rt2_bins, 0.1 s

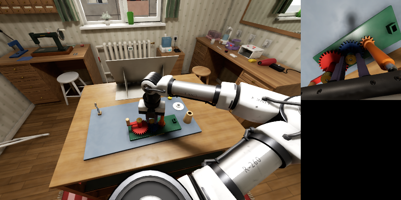R 582 -7 79, 0 0 -100, -10 -99 0, 26. Base. Head 0 44. Camera 252 0 541, 72 0 -70, 0 -100 0

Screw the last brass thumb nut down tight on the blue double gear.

0 128 127 128 128 128 90 255 128 128 128 128 128
